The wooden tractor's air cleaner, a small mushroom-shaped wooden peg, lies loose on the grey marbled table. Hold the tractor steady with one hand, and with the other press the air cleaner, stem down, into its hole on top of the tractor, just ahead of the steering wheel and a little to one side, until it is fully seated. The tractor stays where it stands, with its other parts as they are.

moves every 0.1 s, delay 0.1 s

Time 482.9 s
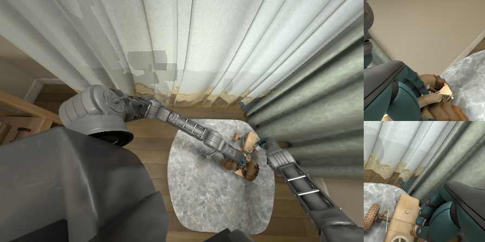C568 R607673278494600502565503576000t516538623i524553624m506554625r490543556e572564194 L573679255533593483418538543045t515484624i521427626m504424625r488425622e457636318

R491524491
hold
R490525491
hold
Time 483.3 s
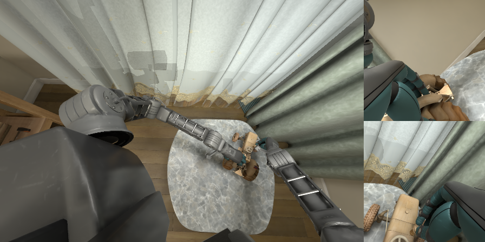C568 R607673278494600502566502576000t516539623i523553624m506554625r490543556e572564194 L573679255533593483418538543044t515485624i521427626m504424625r488425622e457636318

hold
hold
hold
R490526491
hold
hold
hold
hold
R490525491
hold
hold
hold
R490526491
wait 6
R489526491497500499500
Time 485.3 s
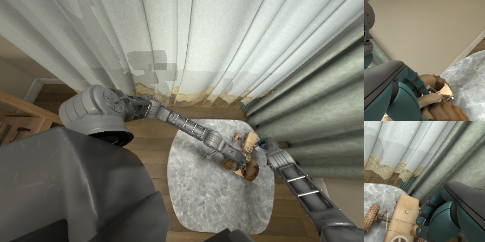C568 R607673278494600502565502576000t516539623i523553624m506554624r490543556e572564193 L573679255533593483418538543044t515485624i521427626m504424625r488425622e457636318

R487526490497500495500
R487525490499500495500
R489525489501500499500
R491525489502500503500
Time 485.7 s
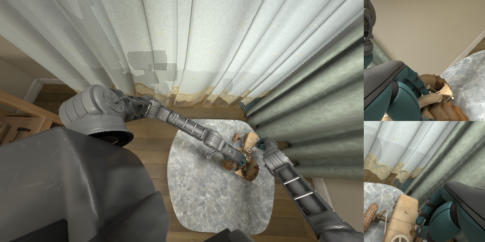C568 R607673277500600503566498576000t516539623i524553624m506555625r490543556e573566190 L573679255533593482418538543044t515485624i521427626m504424625r488425622e457636318

R493525491500500506500
R493525492497500507500
R493526493494500506500
R492525494493500504500
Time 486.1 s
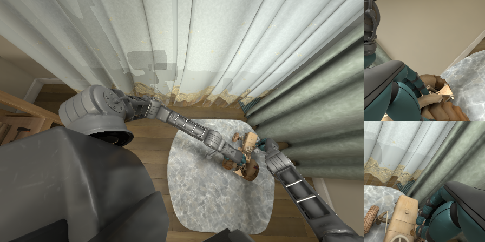C568 R607673277495600506566499576000t517539623i524554624m506555624r490543556e573565191 L573679255533593483418538543045t515485624i521427626m504424625r488426622e457636318

R490526494492500501500
R489526493492500498500
R487526492494500496500
R488526490498500497500
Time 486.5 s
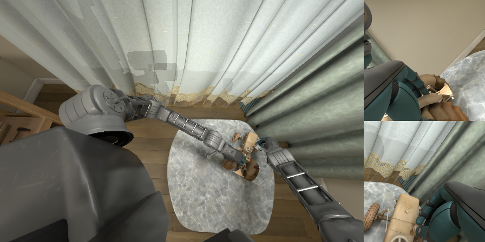C568 R607673278494600499566504575000t517539623i523553624m506555624r490543556e570562198 L573679255533593483418538543044t515485624i521427626m504424625r488426622e457636318

R490525489501500500500
R491525489501500502500
hold
hold
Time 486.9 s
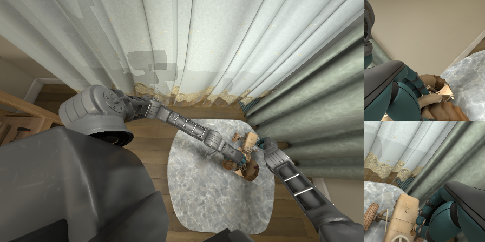C568 R607674278497600501566501575000t517539623i523554624m506555624r490543556e571563195 L573679255533593482418538543045t516485624i521427626m504424625r488426622e457636318

R491525491498500502500
hold
hold
hold
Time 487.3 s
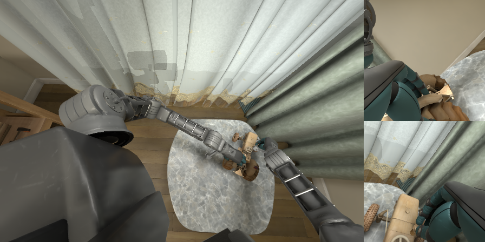C568 R607674278497600502566501575000t517539623i523554624m506555624r490543556e571563195 L573679255533593482418538543045t516485624i521427626m504424625r488426622e457636318

hold
R491526490499500502500
R492526489500500505500
R493526489499500506500
R492526492495500504500
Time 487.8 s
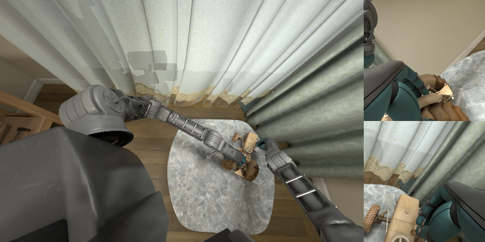C568 R607674277493600504566501575000t517539623i523554624m506555624r490543556e571563195 L573679255533593482418538543044t515485624i521427626m504424625r488426622e457636318

R491526493493500501500
R490526492493500498500
R488526491495500496500
R488526490497500496500
